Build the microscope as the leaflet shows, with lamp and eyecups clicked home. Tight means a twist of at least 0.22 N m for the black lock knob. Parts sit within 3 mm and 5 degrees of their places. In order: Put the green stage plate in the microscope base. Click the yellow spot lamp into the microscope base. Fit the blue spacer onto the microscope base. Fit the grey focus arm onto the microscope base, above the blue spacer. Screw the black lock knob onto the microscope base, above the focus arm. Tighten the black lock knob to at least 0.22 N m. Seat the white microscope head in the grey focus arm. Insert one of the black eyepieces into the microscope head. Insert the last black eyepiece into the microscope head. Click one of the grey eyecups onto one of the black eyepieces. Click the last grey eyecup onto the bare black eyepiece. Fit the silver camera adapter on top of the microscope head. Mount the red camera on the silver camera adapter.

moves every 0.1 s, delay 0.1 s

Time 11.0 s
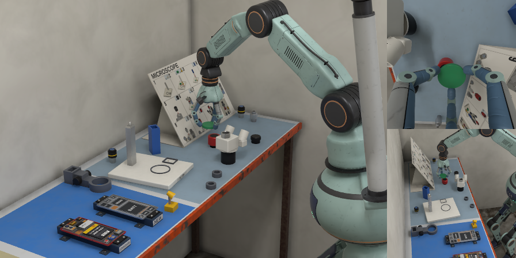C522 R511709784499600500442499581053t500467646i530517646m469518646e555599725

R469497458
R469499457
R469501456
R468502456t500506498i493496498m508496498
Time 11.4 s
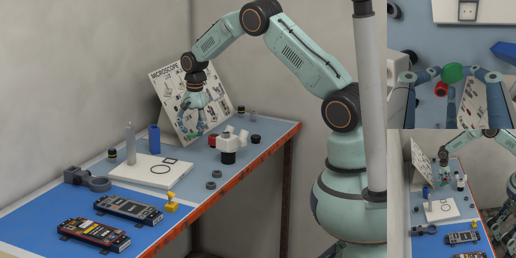C522 R497708765500600500442499581040t500472645i524514644m476514644e549596715

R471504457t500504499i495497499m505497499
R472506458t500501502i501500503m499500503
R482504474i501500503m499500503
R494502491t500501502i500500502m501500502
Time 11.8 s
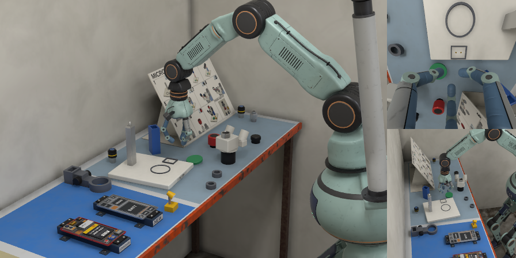C522 R486710749500600501442499581036t500474646i522513646m477513646e544597708

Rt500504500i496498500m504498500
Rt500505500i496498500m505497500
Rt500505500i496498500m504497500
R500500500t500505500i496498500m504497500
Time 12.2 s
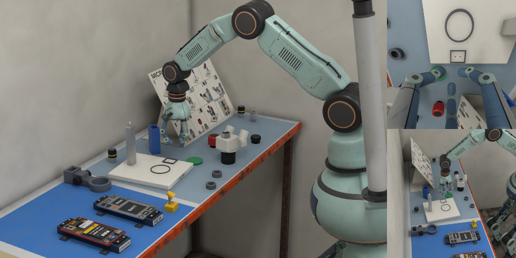C522 R486710749500600500442500581026t500479647i518511647m482510647e544597708

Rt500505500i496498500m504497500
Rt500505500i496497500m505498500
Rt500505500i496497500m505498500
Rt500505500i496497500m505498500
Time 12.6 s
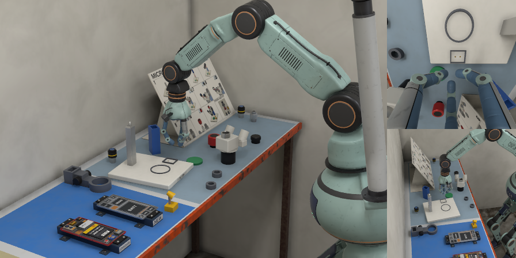C522 R486710749499600500442500581014t500485647i514508647m487508647e544597708

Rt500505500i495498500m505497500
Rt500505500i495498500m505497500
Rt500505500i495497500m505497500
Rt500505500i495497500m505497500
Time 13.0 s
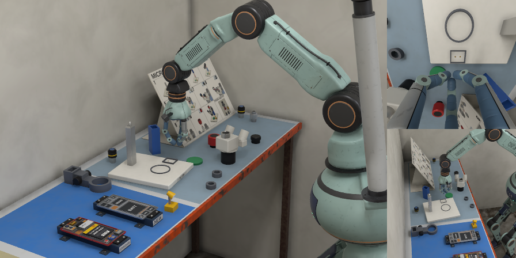C522 R486710749499600500442500581002t500492647i509505647m492505647e544597708

R502500501501500501500t500487500i510506500m489506500
R505500502502500502500t500474499i521512499m478512499
R512504505502500503500t500467499i528516499m471516499
R520511510502501504500
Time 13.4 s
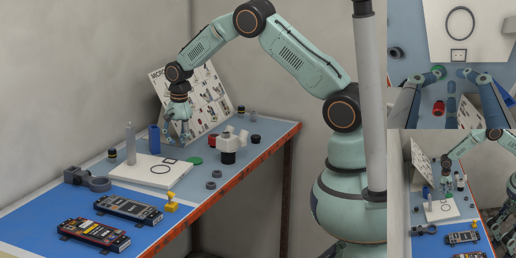C522 R489711750497600502442496581043t500468647i525514647m475514647e546595708

R526518511501501502500
R527522509499500498500i505503500m495503500
R520522506498500496500
R511518503498501496500
